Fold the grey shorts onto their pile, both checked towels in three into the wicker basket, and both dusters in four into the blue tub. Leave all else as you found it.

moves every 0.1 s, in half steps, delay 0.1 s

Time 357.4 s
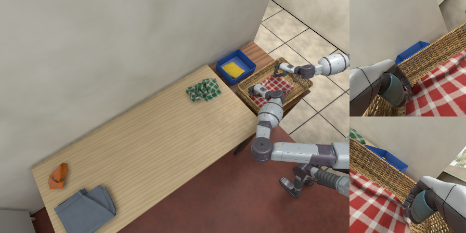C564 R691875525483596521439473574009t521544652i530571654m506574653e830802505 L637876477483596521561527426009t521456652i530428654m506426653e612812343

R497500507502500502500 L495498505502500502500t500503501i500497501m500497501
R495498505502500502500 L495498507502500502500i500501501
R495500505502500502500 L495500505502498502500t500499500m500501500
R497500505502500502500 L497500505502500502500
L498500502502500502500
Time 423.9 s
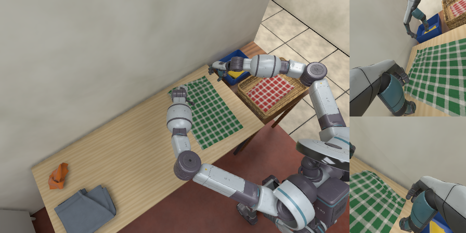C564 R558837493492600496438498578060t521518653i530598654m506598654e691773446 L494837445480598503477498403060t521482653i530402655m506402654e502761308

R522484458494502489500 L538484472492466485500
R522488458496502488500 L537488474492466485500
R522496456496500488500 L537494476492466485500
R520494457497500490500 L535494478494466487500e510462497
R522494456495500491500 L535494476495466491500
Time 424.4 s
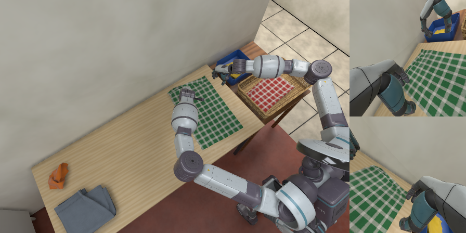C564 R564834482501600493438506579060t521518653i530598654m506598654e694768446 L504834437494599492508492401060t521482653i530402655m506402654e503751305

R520496459495500491500e506484499 L535494476495468491500
R516494461497500490500e504480497 L532494481495472491500e501490496
R511496468497498492500 L524500486495476493500e497504496
R509502478497498494500 L515502490497482496500e495510497
R504502489 L508500497e497504496
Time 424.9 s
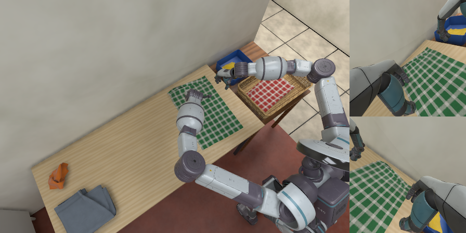C564 R569833472508599490439513578060t521518653i530598654m506598654e696764446 L512833432504599487532487406060t521482653i530402655m506402654e504745303

hold
R500498500
hold
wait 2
L500502500500500498500
hold
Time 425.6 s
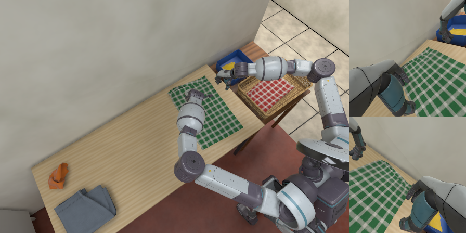C564 R569833471509599489439514578060t521518653i530598654m506598654e696764446 L513833431504599487534487407060t521482653i530402655m506402654e504746303

hold
hold
R491512509502502502500t500499500i500501500m500501500 L489510508500498502500t500501500i500498500m500499500
R482524517502504502500 L476522518502496502500
R475538524504506501500 L466536527504494501500i500499500
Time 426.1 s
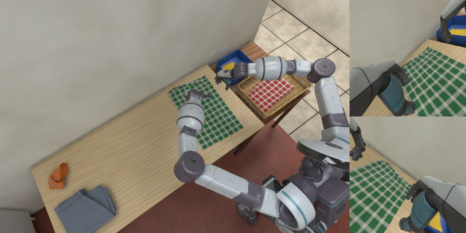C564 R569833471508599490439513578060t521518653i530598654m506598654e696764446 L512833432504599487535486407060t521482653i530402655m506401654e504746303

R470544529505506503500 L459542535507492503500
R470548529507506505500 L459548535507492503500e504524528
R472550527507508505500 L461546534507492503500e506522529
R473550524507508505500e469522499 L464548532507492505500
R473550524507508505500e471524498 L464548530509492505500
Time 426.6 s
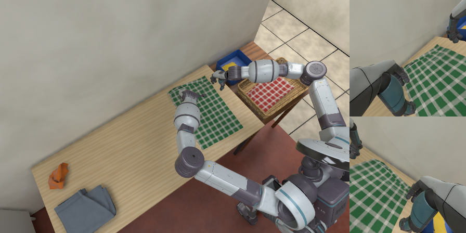C564 R561845478505600493443508582061t521517653i530599654m506599654e688771446 L502845440504600492541491409062t521483653i530401655m506401654e505753311

R473550524507506505500e469526499 L464550530509492503500
R475554522507506503500e469528497 L464554528507492503500
R477556520505508503500e473532496 L468556529507492503500
R480554517505508503500e477532495 L474554526507492505500
R491554509e483528496 L484556515
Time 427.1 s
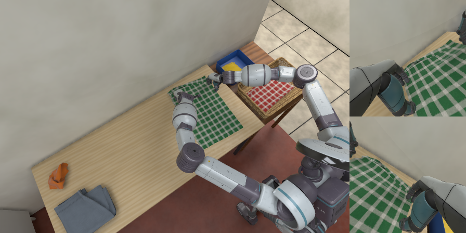C564 R554858485501600498449502586061t521517653i530599654m506599654e680778445 L493858449502600498548497412062t521483653i530401655m506401654e506762318

R495538505502502502500e491518497 L495540509
R500522500e496510499 L498524500
R502508498
hold
hold
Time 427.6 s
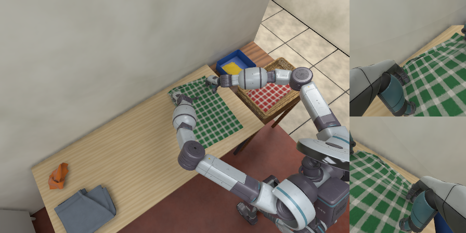C564 R553867486500600499451501587061t521517653i530599654m506599654e677782445 L491868451500600499549499413062t521483653i530401655m506401654e507767322

R500508502 L502508500
R500516502 L502516500
R500520502 L502522498
R500516502 L502520498
R500510500 L502512498
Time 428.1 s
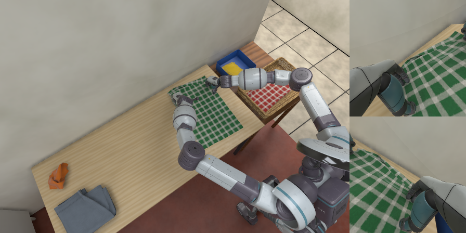C564 R553870487501600499451501587061t521517653i530599654m506599654e677784445 L491870450500600499549499413062t521483653i530401655m506401654e507768322

Rm500501501
Ri500501501m500501501 L500504500
Rm500501501
hold
Ri500502500m500502500
hold
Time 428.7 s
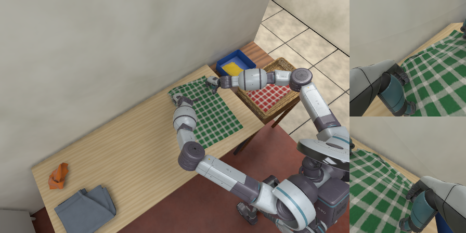C564 R553870487500600500451500587062t521517653i530598655m506599654e677784445 L492872450500600500549500413062t521483653i530401655m506401654e507769322

L498506502
Ri500502500
hold
Ri500502500
Rm501501501 Lt500501500
Lm499500501
Rt500504500i500497500m500497500 Lt500496500i500503500m500503500
Rt500505500i500495500m500495500 Lt500495500i500505500m500505500
Rt500505500 Lt500495500i500505500
Rt500504500i500495500m500495500 Lt500496500i500505500m500505500
Rt500504500i500495500m500495500 Lt500496500i500505500m500504500
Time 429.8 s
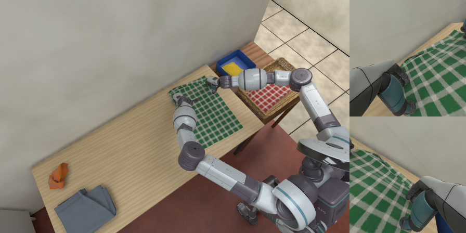C564 R553870487500600500451500587055t521521653i530597655m506595654e677784445 L491872450500600500549500413055t521480653i530405655m506405654e507769322

Rt500504500i500495500 Lt500496500i500505500m500504500
Rt500504500i500495500m500496500 Lt500496500i500505500m500504500
Rt500504500i500495500m500496500 Lt500496500i500505500m500504500
Rt500505500i500495500m500496500 Lt500496500i500505500m500504500
Rt500505500i500495500m500496500 Lt500496500i500505500m500504500
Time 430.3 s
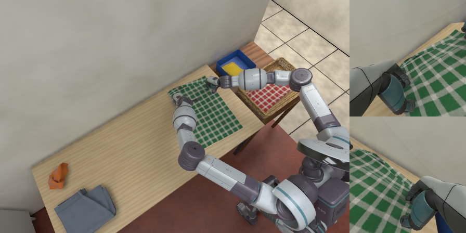C564 R553870487500600500451500587045t522525653i530592655m506589654e677784445 L491872450500600499549500413044t521476653i530412655m506411654e507769322

Rt500505500i500495500m500496500 Lt500495500i500505500m500504500
Rt500505500i500495500m500496500 Li500505500m500504500
Rt500506500i500495500m500496501 Lt500495500i500506500m500504500
Rt500506499i500494500m500496500 Lt501495500i500506500m500504500
Rt500506500i500494500m500495500 Lt501495500i500506500m500504500
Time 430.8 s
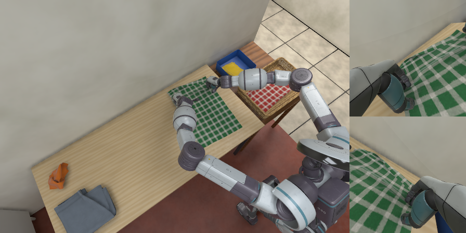C564 R553870487500600500451500587033t522531654i529586655m506583655e677784445 L492871450500600499549499413033t521472653i530420655m506417654e507769322

Rt500505500i500494500m500495500 Lt500494500i500506500m500504501
Rt500504500i500494500m500495500 Lt500494500i500506500m500504501
Rt500506500i500494500m500495500 Lt500494500i500506500m500505500
Rt500506500i500494500m500495500 Lt500494500i500507500m500506500
Rt500506500i500494500m500495500 Lt500494500i500507500m500506500
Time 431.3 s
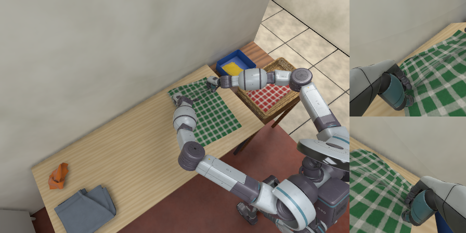C564 R553870487500600500451500587018t522538654i529578655m506575655e677784445 L491871450500600499549499413018t521465654i530428655m506424655e507769322

Rt500507500i500493500m500494500 Lt500493500i500508500m500505500
Rt500508499i500493499m500494499 Lt500493500i500508499m500506500
Rt500507499i500493499m500494499 Lt500493499m500506499
Rt500507499i500493500m500495500 Lt501492499m500506499
Rt500507499m500496500 Lt501492499m500506500
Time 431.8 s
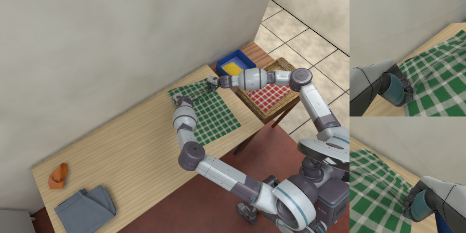C564 R553870486500600499451501587002t522545654i529568655m506566654e677784445 L492871450500600499549499413001t521457654i530439654m506433655e507769322

Rt500505499i500493499m500495500 Lt500497499
Rt500511497i500493498m500497499 Lt501490497i500504498m500503498
Rt502526491i499483493m500492496 Lt502476492i499514495m501507496
Rt504539483i499476488m501488493 Lt504464485i498521491m501511494
Rt505541481i499474487m501487493 Lt505462483i498521490m501513493
